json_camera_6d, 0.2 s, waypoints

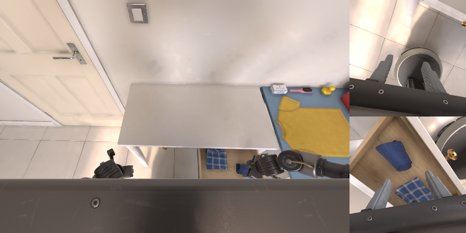R 384 280 803, 0 41 91, -50 79 -36, 69. L -239 264 727, -5 31 95, 99 -10 9, 59. Base. Head 0 60. Camera 1623, 0 -50 -87
{"right": {"position": [0.384, 0.280, 0.803], "rotation": [0.869, 0.454, -0.198, -0.495, 0.792, -0.357], "gripper": 0.069}, "left": {"position": [-0.239, 0.264, 0.727], "rotation": [-0.121, -0.944, 0.306, 0.991, -0.098, 0.089], "gripper": 0.059}, "base": [0.000, 0.000, 0.000], "head": [0.000, 1.046]}

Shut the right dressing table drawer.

{"right": {"position": [0.373, 0.291, 0.796], "rotation": [0.785, 0.584, -0.206, -0.620, 0.731, -0.287], "gripper": 0.065}, "left": {"position": [-0.239, 0.264, 0.727], "rotation": [-0.121, -0.944, 0.306, 0.991, -0.098, 0.089], "gripper": 0.059}, "base": [0.000, 0.000, 0.000], "head": [0.000, 1.046]}
